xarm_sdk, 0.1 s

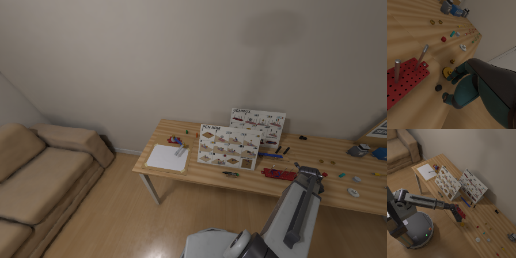R 482 -457 54, -1 0 -100, 16 -99 -1, 31, tips 15 24 122, 24 70 123, 6 70 123, -8 31 79, -18 32 70. Base. Camera 35 182 873, 72 12 -68, 16 -99 0
arm.set_servo_cartesian([481.6, -456.6, 54.0, -179.7, 0.4, 8.9])
arm.set_gripper_position(285)
arm.move_thumb(15.2, 24.0, 122.3)
arm.move_index(24.0, 70.1, 123.1)
arm.move_middle(6.3, 70.3, 123.4)
arm.move_ring(-8.5, 31.4, 78.7)
arm.move_little(-18.0, 32.2, 70.5)
base.move(0.0, 0.0, 0.0)

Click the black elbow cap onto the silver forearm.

arm.set_servo_cartesian([481.4, -457.9, 50.1, -180.2, 0.1, 9.1])
arm.move_thumb(15.5, 23.4, 122.3)
arm.move_middle(6.3, 70.8, 123.4)
arm.move_ring(-8.5, 31.3, 77.6)
arm.move_little(-17.9, 32.5, 70.5)
base.move(-0.1, -0.2, 0.0)
